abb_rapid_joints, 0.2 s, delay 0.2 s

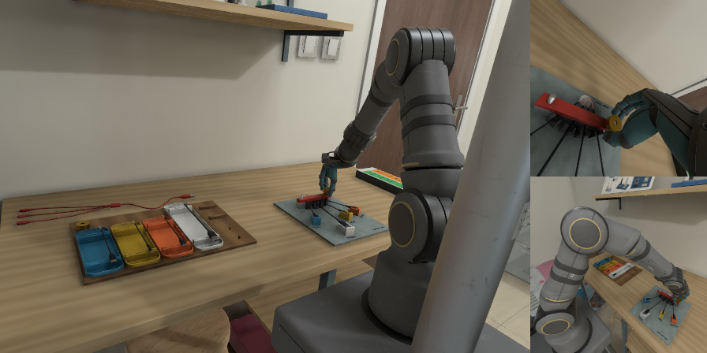R joints 22 23 -9 109 40 14 -44, 495 -225 50, 0 0 -100, 93 -37 0, 29, tips 13 19 104, 20 60 105, 6 61 106. Torso joints 473. Base. Camera -179 476 409, 77 -54 -33, -55 -83 9
MoveAbsJ [22.5,23.3,-9.4,109.4,40.0,13.5,-44.4], vmax, fine, tool0;
g_MoveTo 29.2;
Set_thumb [12.8,18.6,104.1];
Set_index [20.5,60.2,105.3];
Set_middle [5.5,60.6,105.6];
Set_torso [473.3];
Set_base [0.0,0.0,0.0];

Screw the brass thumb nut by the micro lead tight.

MoveAbsJ [13.3,23.9,-18.2,109.7,36.4,12.5,-33.0], vmax, fine, tool0;
g_MoveTo 20.2;
Set_thumb [12.9,19.0,104.1];
Set_index [20.5,51.7,105.4];
Set_middle [4.5,56.5,105.1];
